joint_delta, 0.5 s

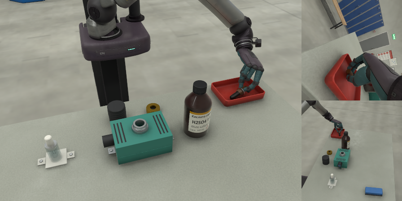R joints -49 59 26 79 91 -72 -84, 447 448 32, 28 -40 -87, 95 23 20, 13, tips 15 30 125, 24 58 126, 6 58 125, -10 43 56, -22 42 51. Torso joints 634. Camera 1085 -68 587, -76 19 -63, 26 96 -3

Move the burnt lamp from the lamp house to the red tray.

R503491502506501502494534t500486500i499519499m500520500r500497505l500499503
